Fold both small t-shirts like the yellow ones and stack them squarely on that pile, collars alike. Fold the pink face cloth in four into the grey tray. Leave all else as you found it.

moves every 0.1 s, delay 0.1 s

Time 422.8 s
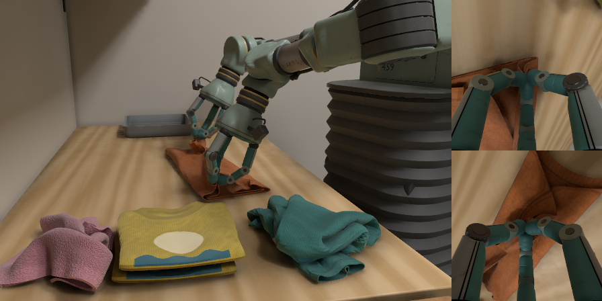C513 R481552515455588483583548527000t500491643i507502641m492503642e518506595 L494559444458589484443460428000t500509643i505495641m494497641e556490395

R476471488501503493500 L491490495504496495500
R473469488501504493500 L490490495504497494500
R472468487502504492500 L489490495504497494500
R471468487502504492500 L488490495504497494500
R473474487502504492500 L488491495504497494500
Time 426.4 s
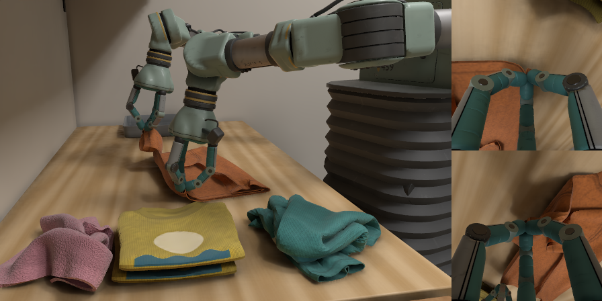C513 R451544503478597492595524521000t500491643i507502641m492503642e502500566 L479560438479598493445482418000t500509643i505495641m494497641e551493405

R516496506498500504500 L511496503498502504500
R517497507498500504500 L511497504498502504500
R520500507498499505500 L511498504497502505500
R522504508498498506500 L511499504497502505500
R523510509499497507500 L511501504497503506500
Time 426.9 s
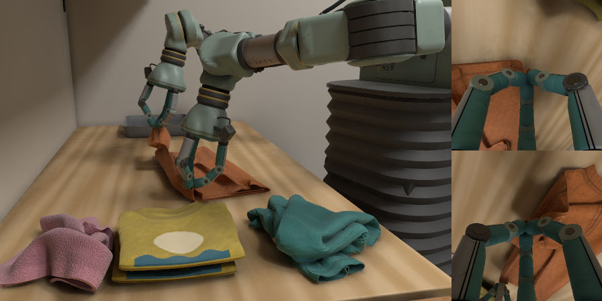C513 R458544506472595489593530520000t500491643i507502641m492503642e505501574 L483560440474596490444476420000t500509643i505495641m494497641e553492401

R524516509498497508500 L511502503497503506500
R524521510499496508500 L512503503496503506500
R525523510498496508500 L511503504496503506500
R525520509499496508500 L511502504496503506500
R525516509498496508500 L510502504496504506500
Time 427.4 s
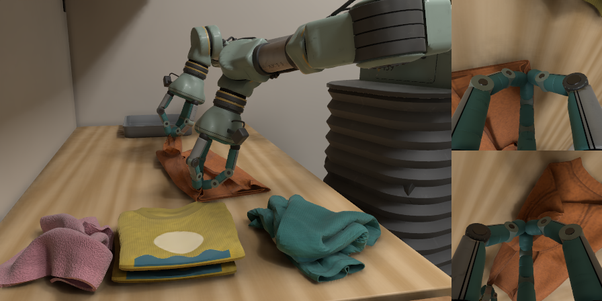C513 R467551509462591486588540524000t500491643i507502641m492503642e511506584 L487561441465593486444467424000t500509643i505495641m494497641e554492398

R523512508499496507500 L510502503496504505500
R521511508499497506500 L508501502497504504500
R519509508500497506500 L507501502497504504500
R518508507500498505500 L507501502497503504500
R516506506500498505500 L507501502497503503500
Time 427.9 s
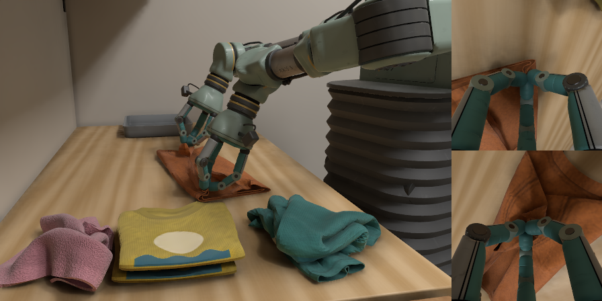C513 R476557513454587482582550528000t500491643i507502641m492503642e517509592 L490562442457589484442459429000t500509643i504495641m494497641e555492396

R515504505499498504500 L506501502497502503500
R511502504 L504500500498502502500
R506500502
hold
hold
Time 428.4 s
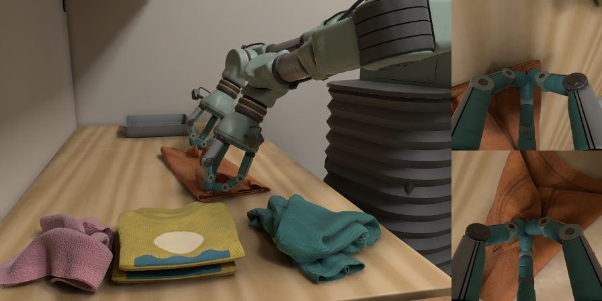C513 R481559515450584480579554529000t500491643i507502641m492503642e520510596 L492563443453587482442455433000t500509643i504495641m494497641e555492396

hold
hold
R502498500501500499500 L501498500501500499500
R502498500502500498500 L502498501501500498500
R502498500502500497500 L502499501501500497500
R503499500502500496500t500520487i476488481m526487480 L503499501501500496500t500480487i479515481m524514480
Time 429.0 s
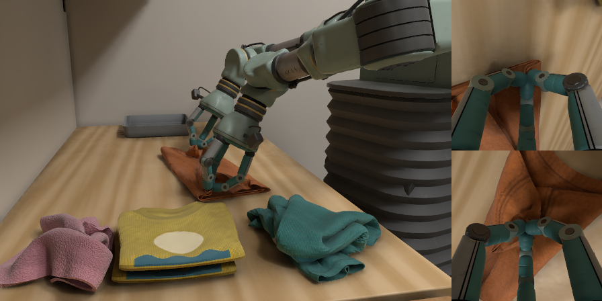C513 R481559515451585481580552530000t500491643i507502641m492503642e520510595 L492562443455587483441456432000t500509643i504495641m494497641e555492396

R504499500502500496500t500517490i480490486m521489485 L503499501502500496500t500484490i483512486m519511485
R505499500502500496500t500515491i482491487m519490487 L504498501502500496500t500485492i485511489m517510488
R506498501502500497500t500510495i488495493m514494492 L505498501502500497500t500490495i490508494m512507493
R506498501502500496500t500499500i500502500m501501500 L505498501502500497500t500501500i502501501m499499501
R507498501502500495500t500491503i509507504m492506504 L505498501502500496500t500509503i511496505m490494505
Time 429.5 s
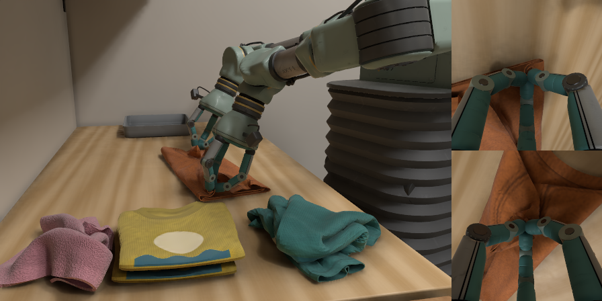C513 R482559515456588484582547531001t500490644i507502642m492503642e519509594 L493563444460590485439461431000t500510644i505495642m494497642e555492396

R507498500503500493500t500489503i511508504m490507504 L505498502502501494500t500510503i513494505m488493505
R508499500504500492500t500490503i511508504m489507504 L506499502502501492500t500509503i512494504m489493504
R510499500504500490500i506504502m494504502 L507498502503501491500t500505501
R512499500505500489500t500498500 L508498502504501490500m497498500
R514499500505500488500t500498500i502501500m499501500 L509497503504502490500t500502500i502499500
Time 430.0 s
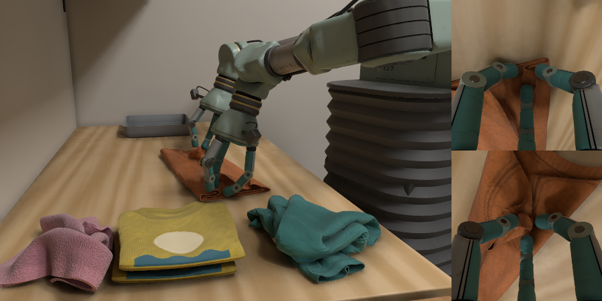C513 R486560516466593488587536533026t500479647i518511647m481511647e517508592 L495563445469594488434470431026t500521647i518489647m482489647e555491396

R515499500505500488500 L510497503504502490500
R516499501505500489500t500498500m499501500 L511497503503502490500m499499500
R516498502504500490500 L511496504503502491500t500501500
R518498502504500491500m499501500 L511495504503502492500m499499500
R519498503503500492500 L512495505503502493500
